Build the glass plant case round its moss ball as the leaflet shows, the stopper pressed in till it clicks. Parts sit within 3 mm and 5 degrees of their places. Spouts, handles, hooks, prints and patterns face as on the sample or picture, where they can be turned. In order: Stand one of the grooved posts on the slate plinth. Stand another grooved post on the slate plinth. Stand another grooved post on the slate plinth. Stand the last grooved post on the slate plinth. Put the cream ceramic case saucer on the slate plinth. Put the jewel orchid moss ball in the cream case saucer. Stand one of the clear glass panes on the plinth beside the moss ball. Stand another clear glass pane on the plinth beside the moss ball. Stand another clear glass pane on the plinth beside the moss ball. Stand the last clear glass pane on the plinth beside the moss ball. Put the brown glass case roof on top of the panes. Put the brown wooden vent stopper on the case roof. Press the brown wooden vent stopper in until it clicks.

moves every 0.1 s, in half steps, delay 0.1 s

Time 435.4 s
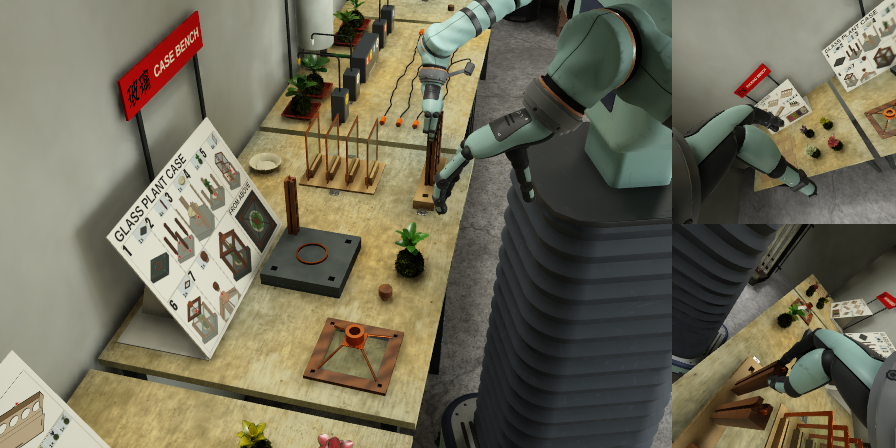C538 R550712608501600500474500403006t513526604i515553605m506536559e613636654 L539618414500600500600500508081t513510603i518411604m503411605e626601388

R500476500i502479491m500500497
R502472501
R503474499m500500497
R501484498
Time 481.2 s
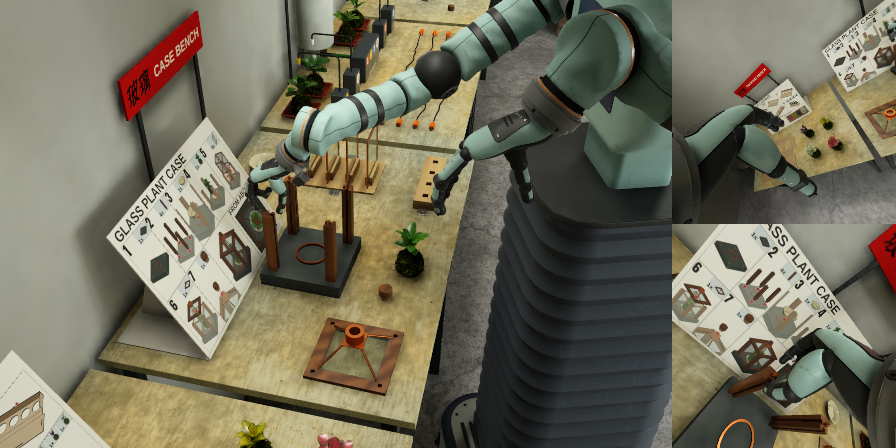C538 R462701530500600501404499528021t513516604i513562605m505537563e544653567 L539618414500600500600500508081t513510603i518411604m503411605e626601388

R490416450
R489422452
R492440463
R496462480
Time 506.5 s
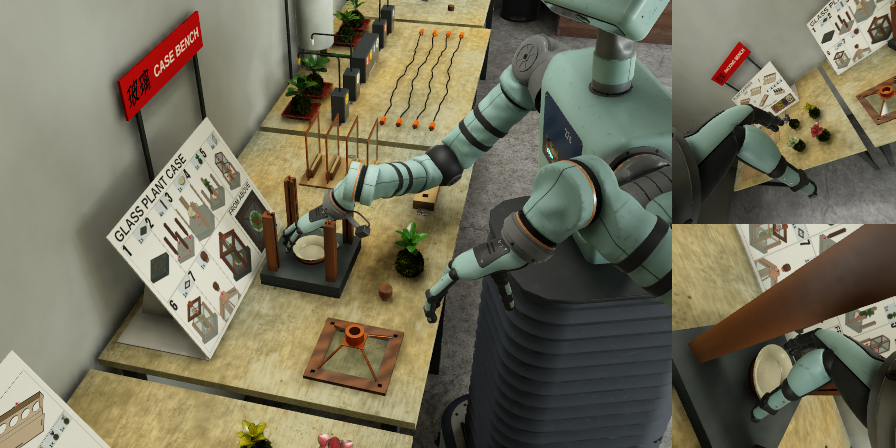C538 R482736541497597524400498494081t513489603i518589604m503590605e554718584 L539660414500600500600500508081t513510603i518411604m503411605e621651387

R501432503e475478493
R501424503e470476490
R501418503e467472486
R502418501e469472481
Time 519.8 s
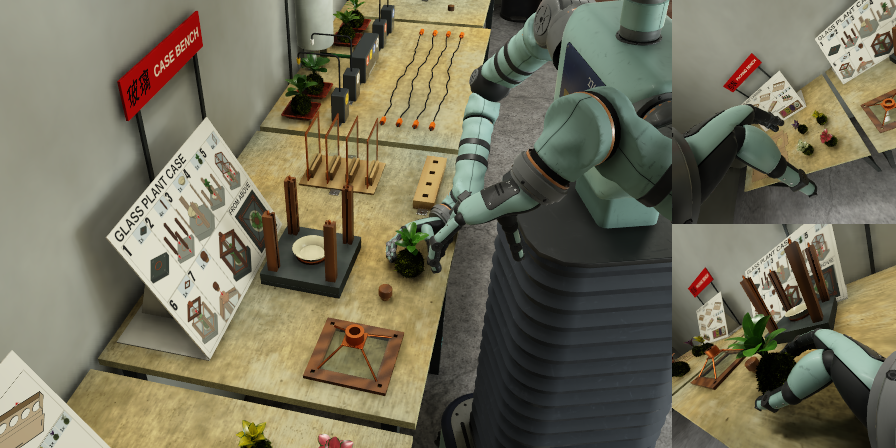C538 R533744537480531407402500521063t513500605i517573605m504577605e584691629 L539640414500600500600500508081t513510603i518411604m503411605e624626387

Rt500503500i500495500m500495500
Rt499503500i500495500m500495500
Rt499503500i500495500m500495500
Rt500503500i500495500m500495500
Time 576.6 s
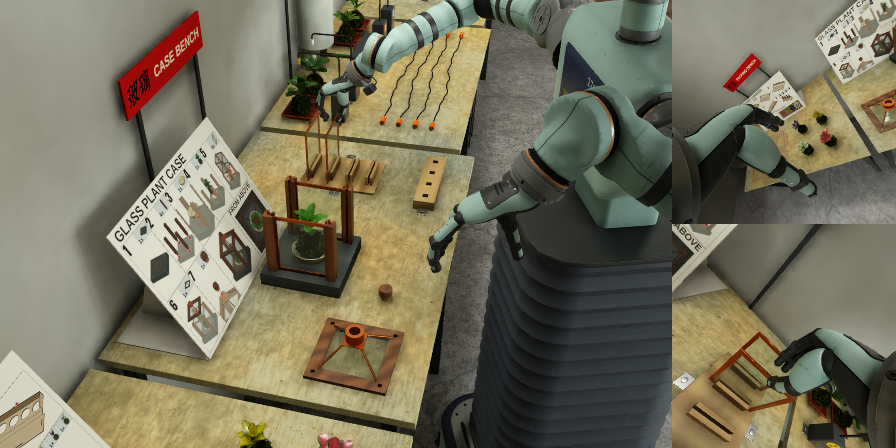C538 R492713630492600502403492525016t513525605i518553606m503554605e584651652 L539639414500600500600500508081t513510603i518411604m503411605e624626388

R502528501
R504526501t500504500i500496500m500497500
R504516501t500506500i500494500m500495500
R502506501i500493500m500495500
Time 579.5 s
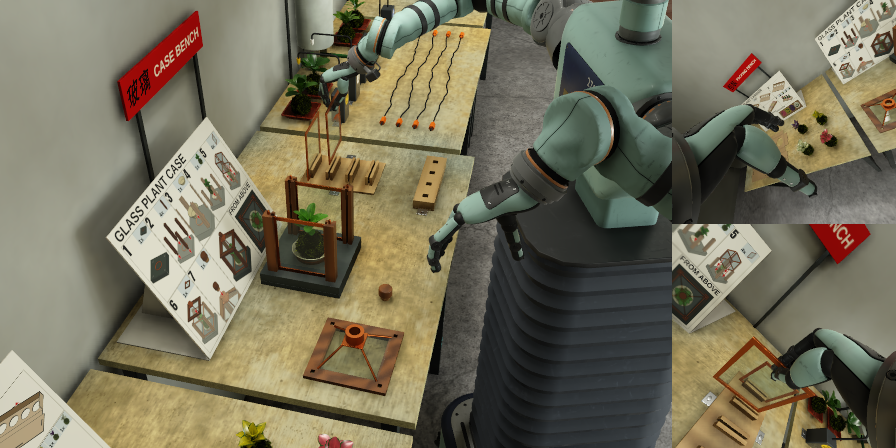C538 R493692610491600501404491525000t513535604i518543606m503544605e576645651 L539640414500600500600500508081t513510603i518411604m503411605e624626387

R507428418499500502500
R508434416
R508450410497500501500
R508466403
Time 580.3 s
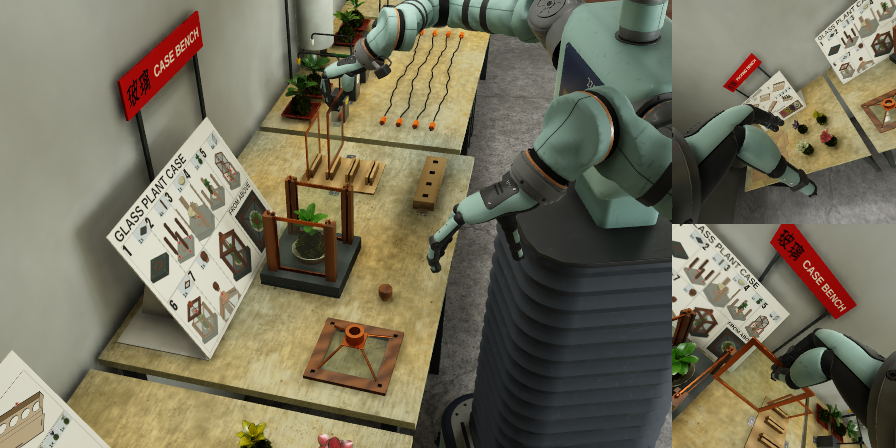C538 R495673567487599500405488527000t513535604i518543606m503544605e546647629 L539640414500600500600500508081t513510603i518411604m503411605e624626388

R510480398497502503500
R510482404497502503500
R509490425497502503500
R508498448497500503500e479504450
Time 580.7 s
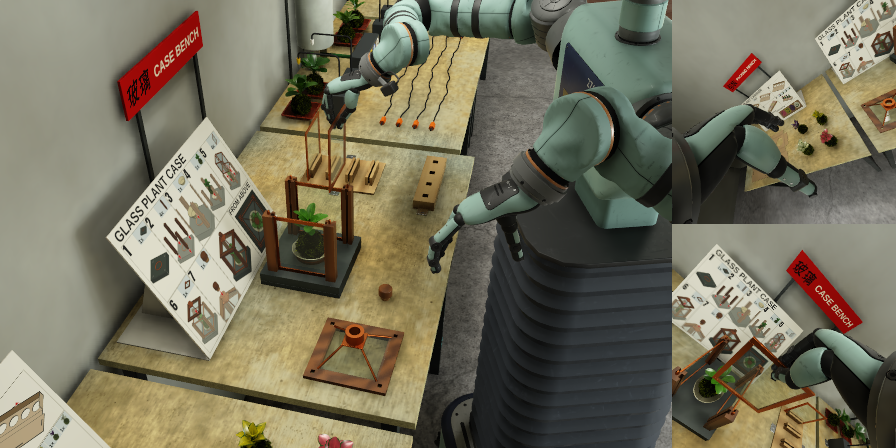C538 R497670545484599498405486528000t513535604i518543606m503544605e534643611 L539640413500600500600500508081t513510603i518411604m503411605e624626387

R505508474t508542468
R502512494
R503510503
R503504503
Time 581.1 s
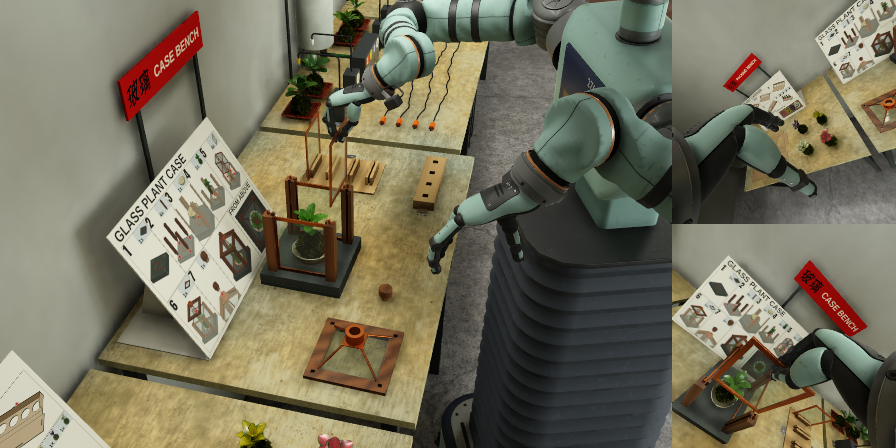C538 R497672539484599497405485529000t513535604i518543606m503544605e534645607 L539640414500600500600500508081t513510603i518411604m503411605e624626387

hold
hold
hold
hold
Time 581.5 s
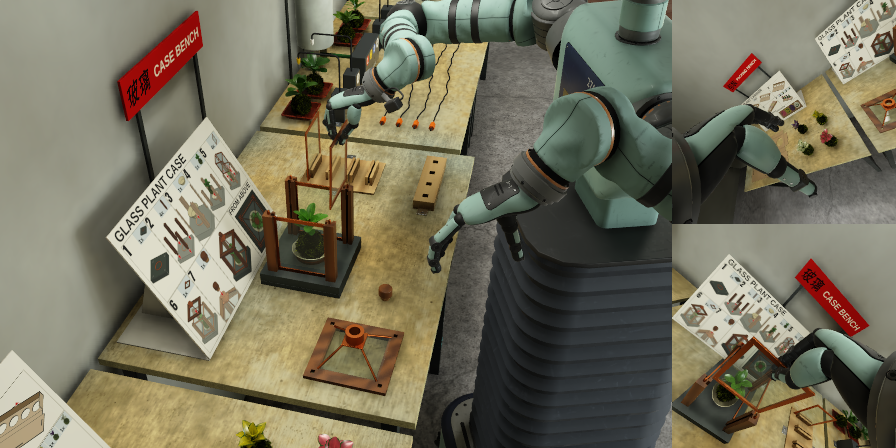C538 R497673539484599497405485528000t513535604i518543606m503544605e533646607 L539640413500600500600500508081t513510603i518411604m503411605e624626387

hold
hold
hold
R502498505
hold
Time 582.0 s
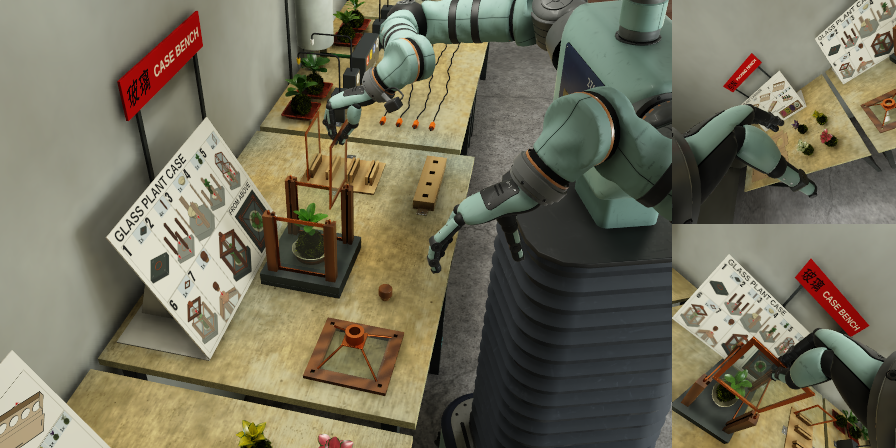C538 R497673539484599497405485528000t513535604i518543606m503544605e534646608 L539640414500600500600500508081t513510603i518411604m503411605e624626387

hold
hold
R501500503
R501504503498502499500
R501508504496502499500t507542468i496466476
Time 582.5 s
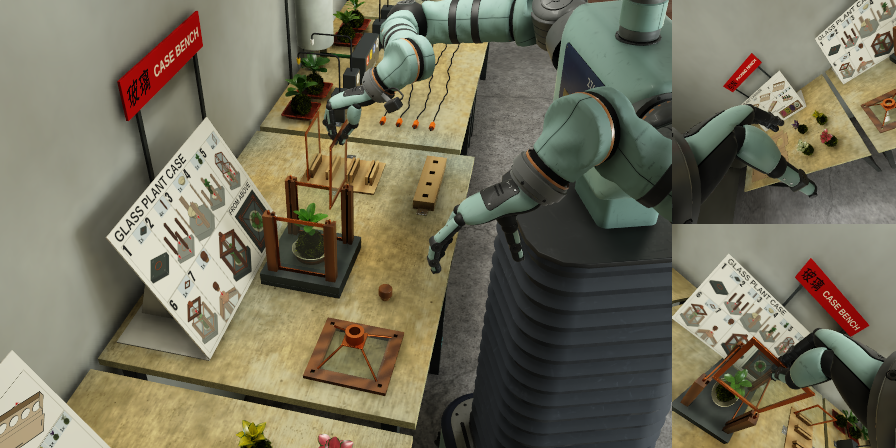C538 R497674540484599497405485529000t513535604i518543606m503544605e534646608 L539640414500600500600500508081t513510603i518411604m503411605e624626387

R501512504496502499500
R501514503496502499500
R502514501
R503512503
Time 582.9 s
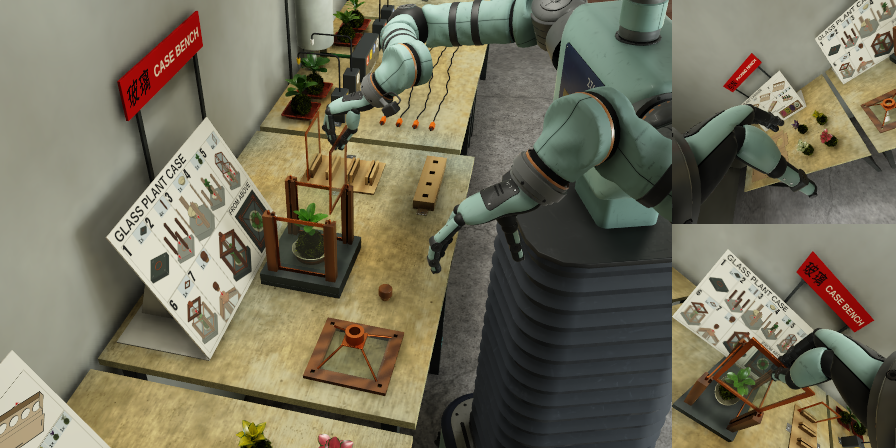C538 R497677540485599495406487530000t512535604i518543606m503544605e535649608 L539640414500600500600500508081t513510603i518411604m503411605e624626387

R504508506
R504502506
R502498505
hold
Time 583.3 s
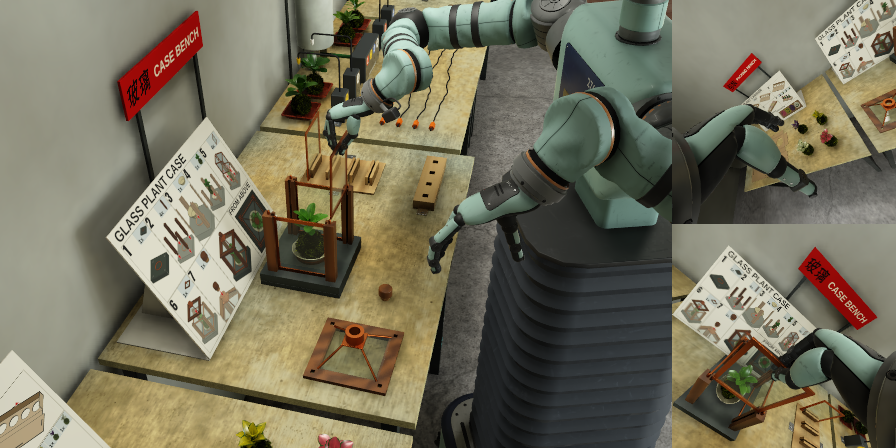C538 R497679540485599495406487530000t512535604i518543606m503544605e535650609 L539640414500600500600500508081t513510603i518411604m503411605e624626387

hold
hold
R503496503
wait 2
R501498503
R501500503
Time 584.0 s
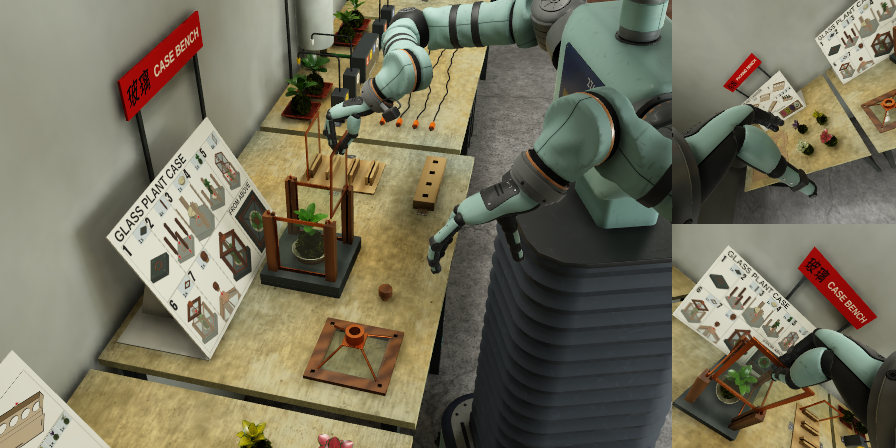C538 R497679540485599495406487530000t512535604i518543606m503544605e535650609 L539640414500600500600500508081t513510603i518411604m503411605e624626387

R501502503
R501506503
R501506503
R503504503
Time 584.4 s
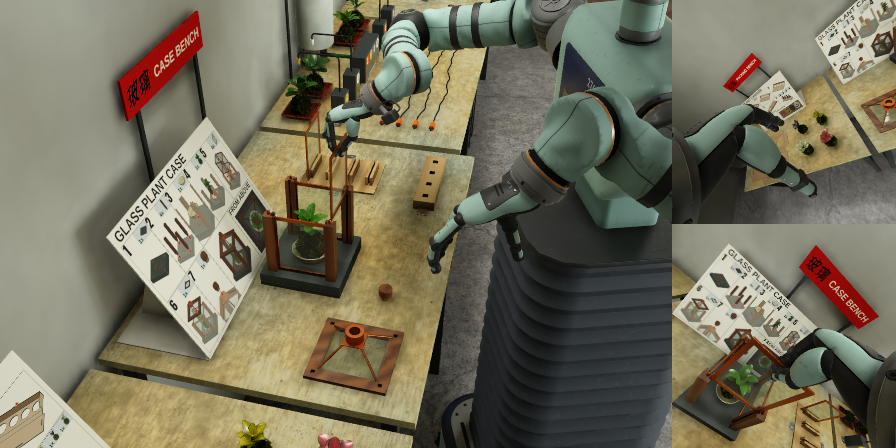C538 R497681540485599495406487530000t512535604i518543606m503544605e536652609 L539640414500600500600500508081t513510603i518411604m503411605e624626387

hold
hold
hold
R501500498502500501500
R501506496504500499500
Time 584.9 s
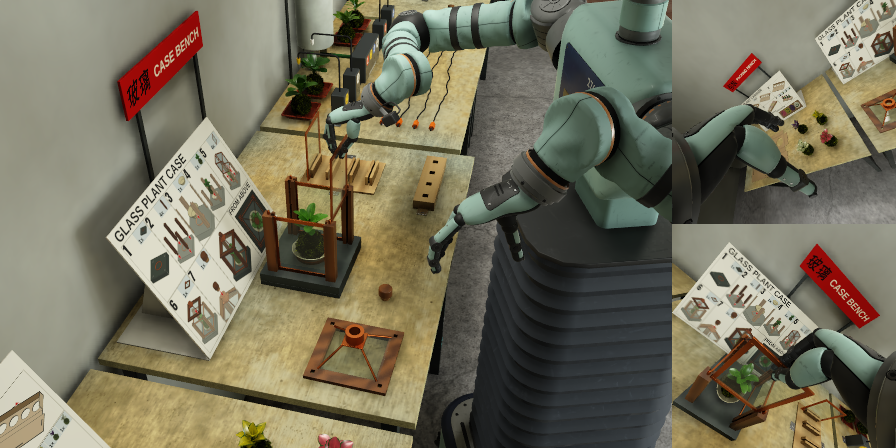C538 R497681540485599495406487530000t512535604i518543606m503544605e535652609 L539640414500600500600500508081t513510603i518411604m503411605e624626387

R501516492509502499500
R500526487511502499500
R501538490509500499500
R501550496506500500500
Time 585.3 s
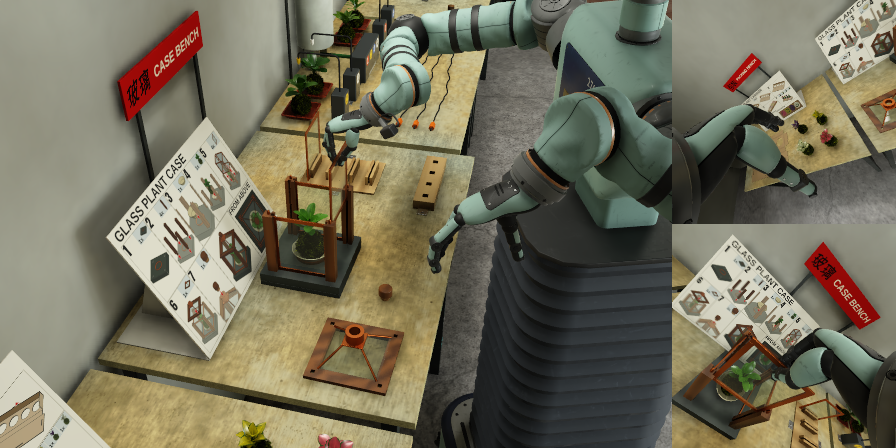C538 R496687538486599502406486530000t512535604i518543606m503544605e534654604 L539640413500600500600500508081t513510603i518411604m503411605e624626387

R503556499
R504560501
R503562503
R501560503
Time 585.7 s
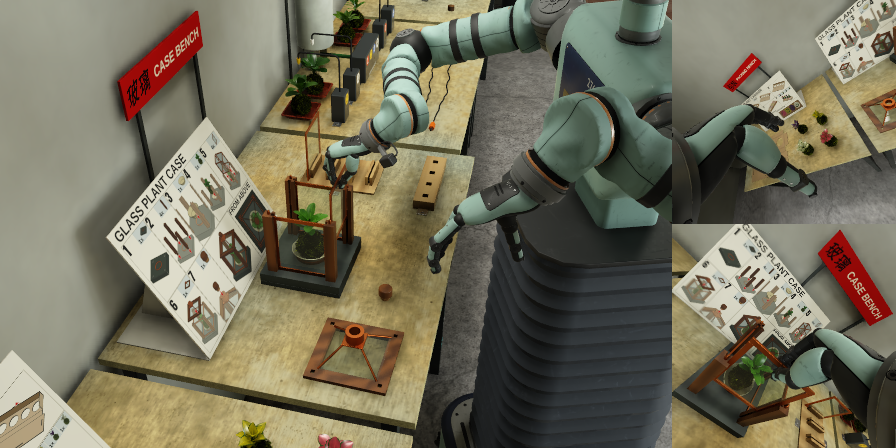C538 R496700537486599504406485530000t512535604i518543606m503544605e537662603 L539640414500600500600500508081t513510603i518411604m503411605e624626387

R501550503
R502538501
R504528501
R503520503
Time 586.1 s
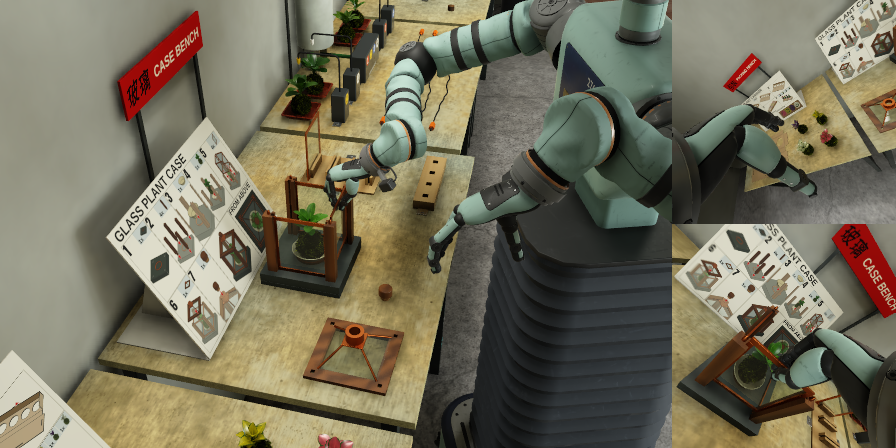C538 R496712537486599504406485530000t512535604i518543606m503544605e539667602 L539640414500600500600500508081t513510603i518411604m503411605e624626387

R501512503
R501504503
hold
hold
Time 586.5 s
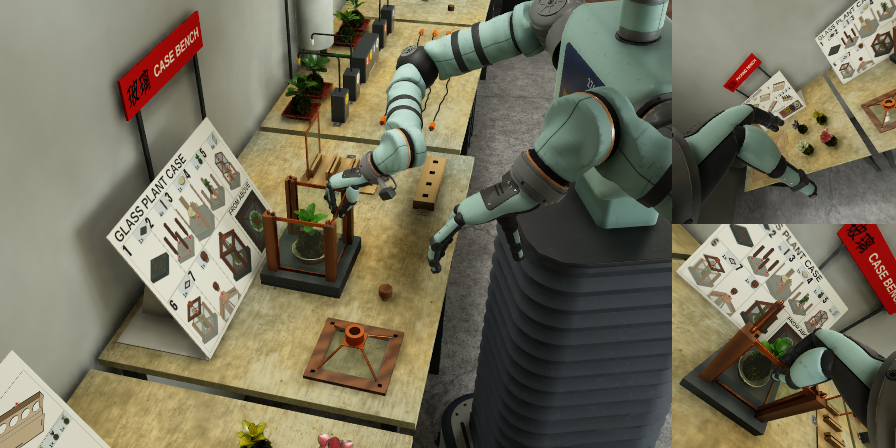C538 R496714537486599504406485530000t512535604i518543606m503544605e539668602 L539640414500600500600500508081t513510603i518411604m503411605e624626387

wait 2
Rt505534479i497473483m502488493
Rt501513495i499490496m501496498
Rt500499500i500501500m501500500
Ri500502500m502502500
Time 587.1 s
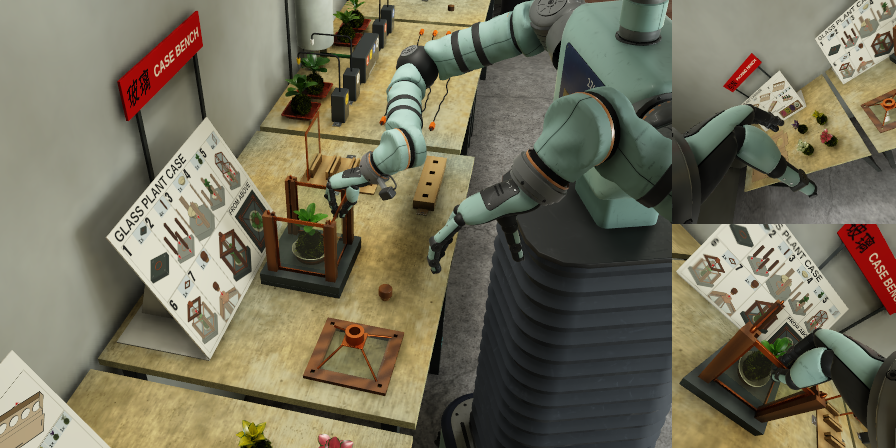C538 R496714537486599504406485530000t512533604i518544606m502545605e539668602 L539640414500600500600500508081t513510603i518411604m503411605e624626387

Rt500499500i500502500m500502500
Rt500499500i500502500m500502500
Rt500495500i500506500m500506500
Rt501493500i500507499m500507500
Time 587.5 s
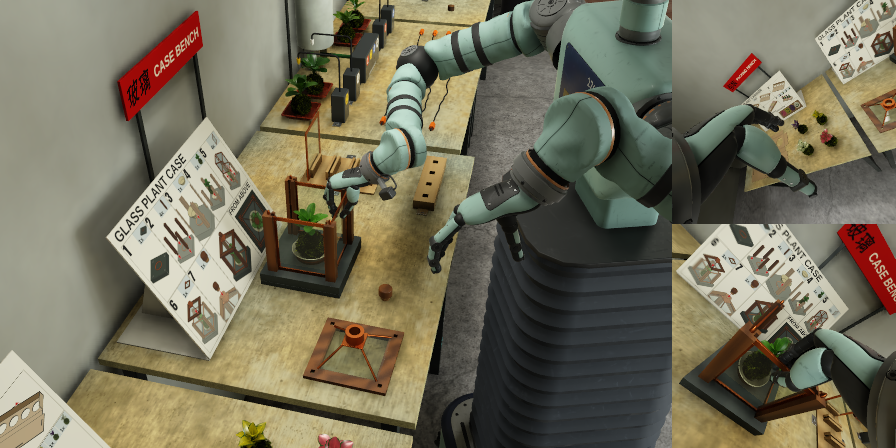C538 R496714537486599504406485530004t512531604i518547606m503548605e539668602 L539640414500600500600500508081t513510603i518411604m503411605e624626387

Rt501495500i500505499m500504500
hold
hold
R501492503m501500500
R501482503
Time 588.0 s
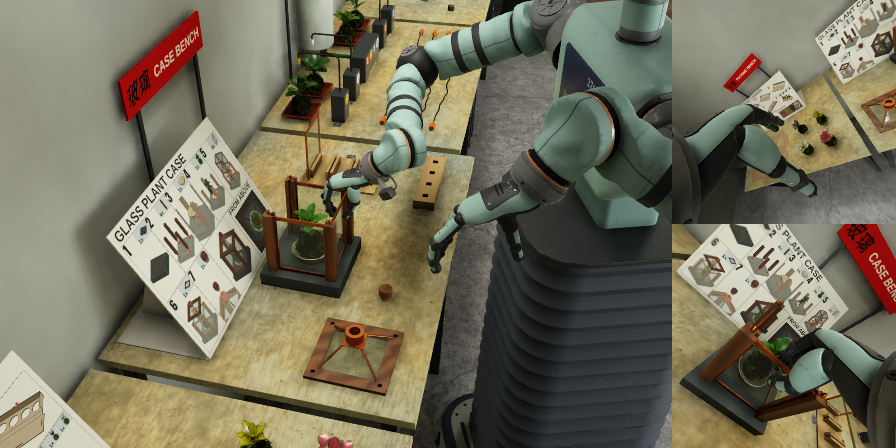C538 R496714537486599504406485530014t513526604i518552605m503552605e539668602 L539640414500600500600500508081t513510603i518411604m503411605e624626387

R504464501
R504452501
R501458503
R501474503
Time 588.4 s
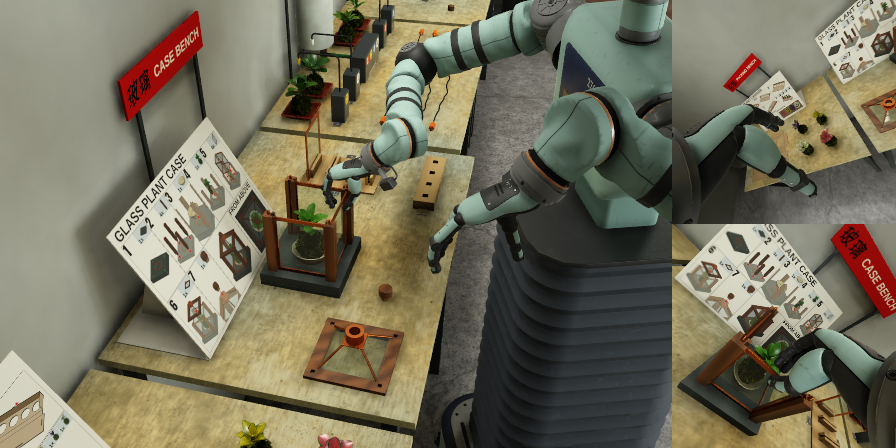C538 R496707537486599503406485530014t513526604i518552605m504552605e538665603 L539640414500600500600500508081t513510603i518411604m503411605e624626387

R502486501
hold
R501498503
hold
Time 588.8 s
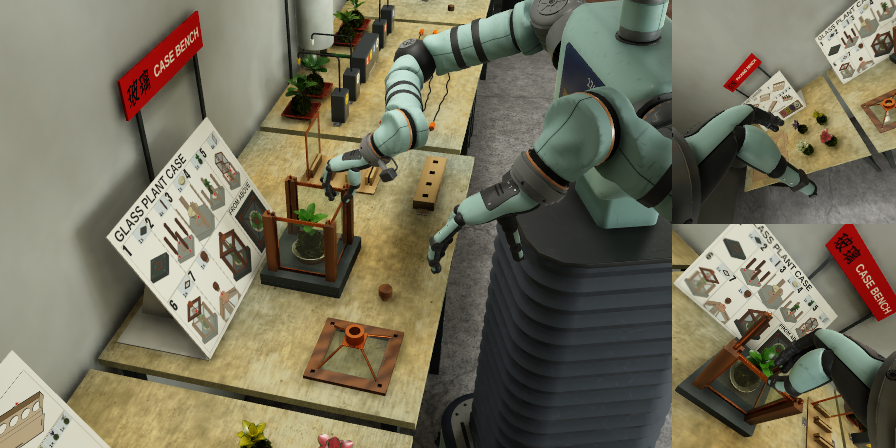C538 R496704537486599503406485530014t513526604i518552605m504552605e538665603 L539640414500600500600500508081t513510603i518411604m503411605e624626387

Re494488500
Re483460500
Re474434495
Re473422493
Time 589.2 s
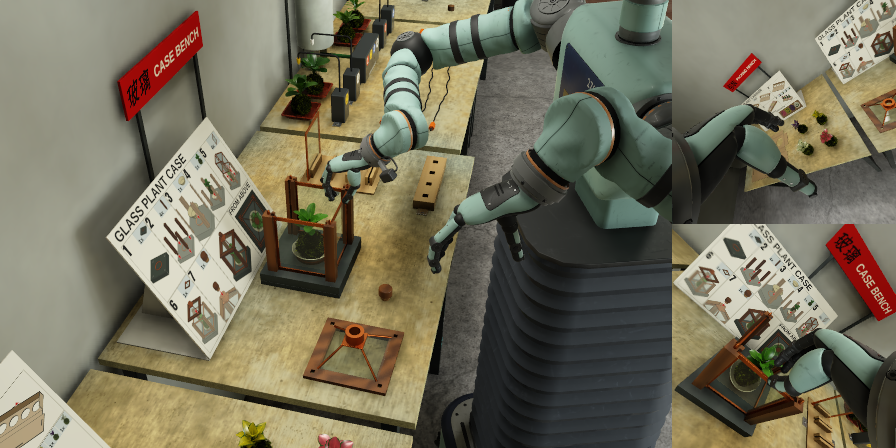C538 R496705537485599504406485530014t513526604i518552605m504552605e534657603 L539639414500600500600500508081t513510603i518411604m503411605e624626387

Re477420488
Re481422483
Re488446485
hold
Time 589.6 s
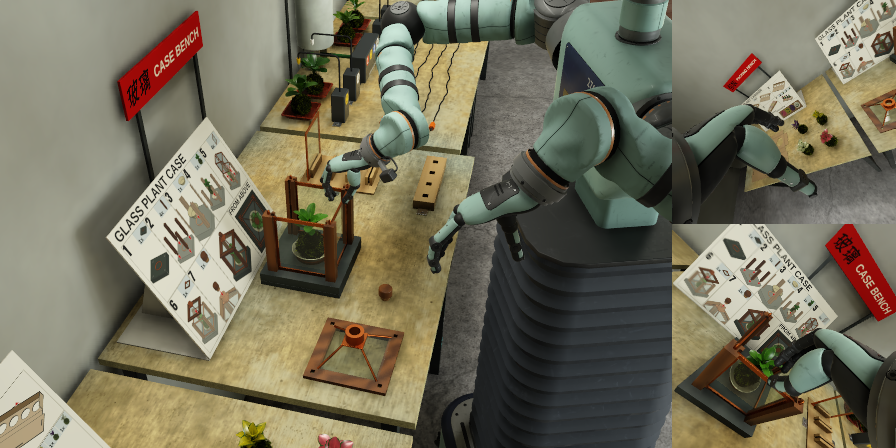C538 R496705537485599503406485530014t513526604i518552605m504552605e530641600 L539640413500600500600500508081t513510603i518411604m503411605e624626387

hold
hold
R501496509t500499500i500501500m500501500
R498494518
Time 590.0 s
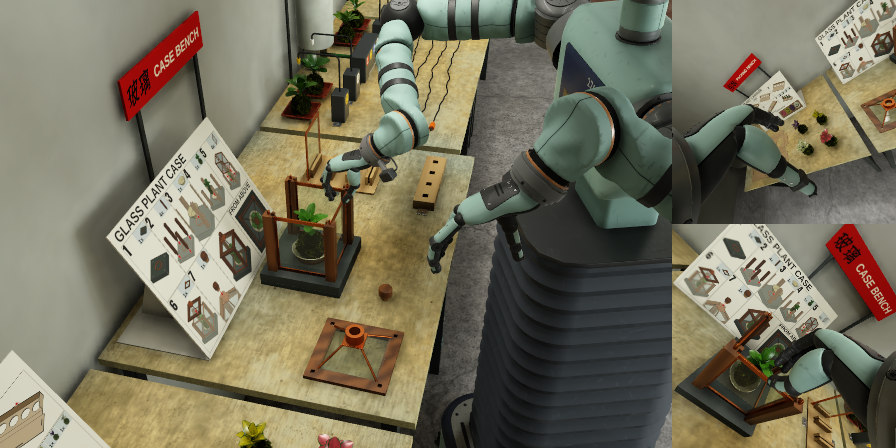C538 R496704538486599503406485530014t513526604i518552605m504553605e530641600 L539640414500600500600500508081t513510603i518411604m503411605e624626387

R494488540499500497500
R493482563499498497500
R488476583499496497500
R484474594
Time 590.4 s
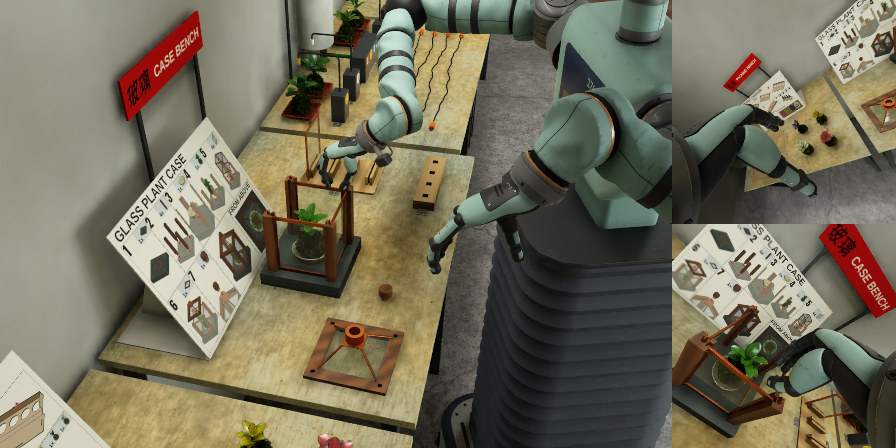C538 R494701551487599503405487529016t513525604i518553605m504553605e535637613 L539640413500600500600500508081t513510603i518411604m503411605e624626387

R484476600501498496500
R484480600501496496500e549466574
R482486600499496497500
R482492602499496497500
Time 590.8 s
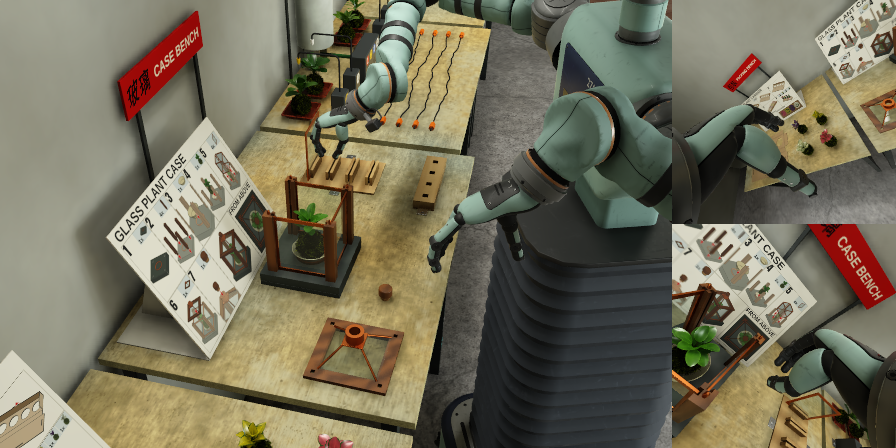C538 R490697573490599502404489526016t513525604i518553605m504553605e546631630 L539640414500600500600500508081t513510603i518411604m503411605e624626387

R484496602501498496500
R484500602501498498500
R484506600
R484512600501500498500
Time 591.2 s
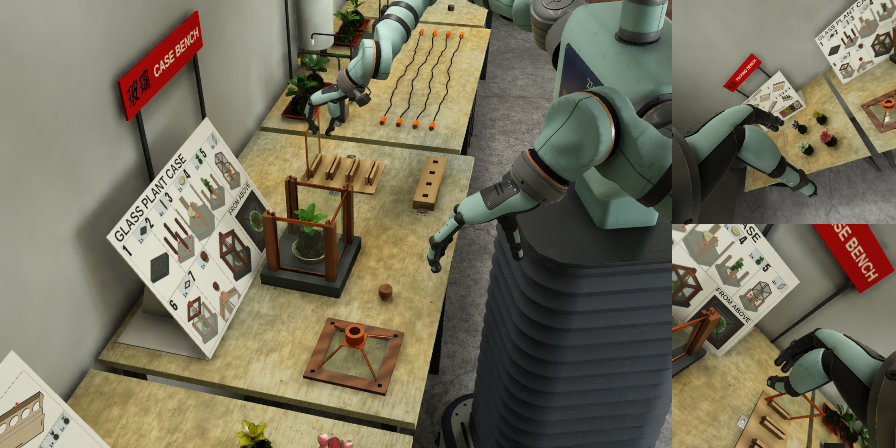C538 R486698595491600502403491524016t513525604i518553605m504553605e559628641 L539639414500600500600500508081t513510603i518411604m503411605e624626387

R484516600501500498500
R484518600e530494519
R485520598e525496515
R484522594e516502510
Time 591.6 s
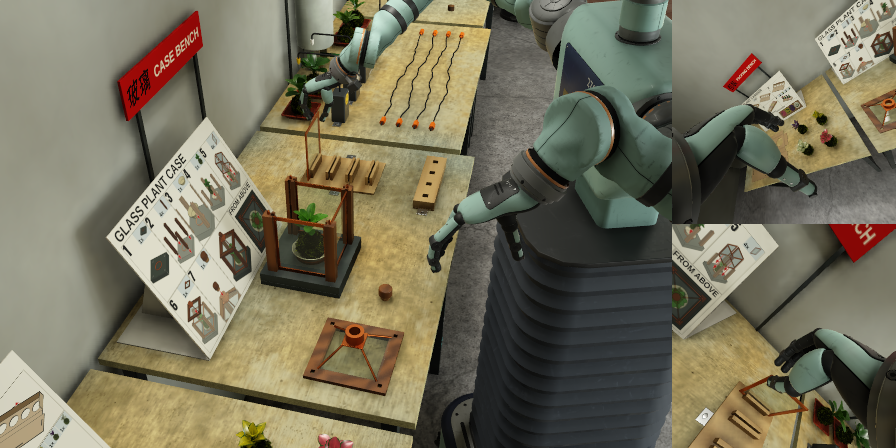C538 R483703618492600502403492524016t513525604i518553605m504553605e566627646 L539639414500600500600500508081t513510603i518411604m503411605e624625387

R486524582
R490524566
R496526543
R498522518
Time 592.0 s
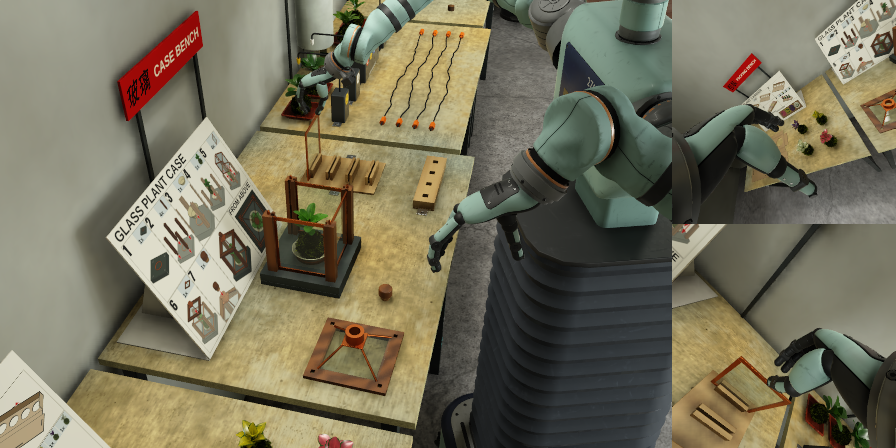C538 R480709633493600502403492524016t513525604i518553605m504553605e567629647 L539639414500600500600500508081t513510603i518411604m503411605e624626387

R500514506
R502506501
hold
hold
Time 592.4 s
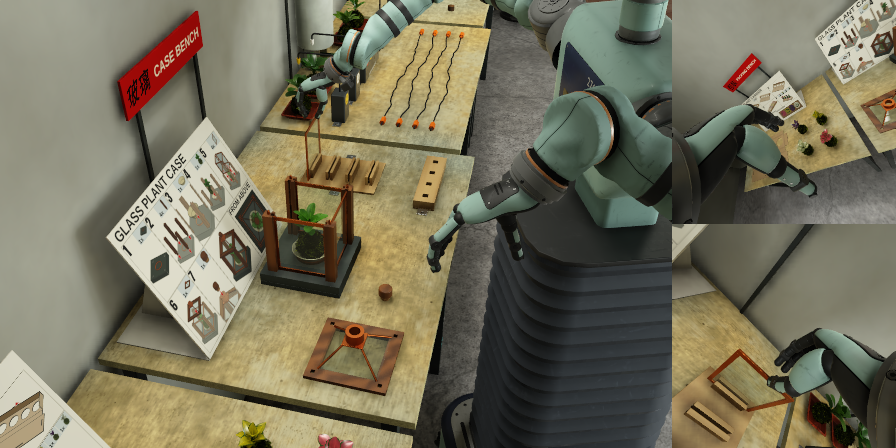C538 R480711633492600502403492524016t513525604i518553605m504553605e566631646 L539639414500600500600500508081t513510603i518411604m503411605e624626387

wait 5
R501496498
hold
R503498499
hold
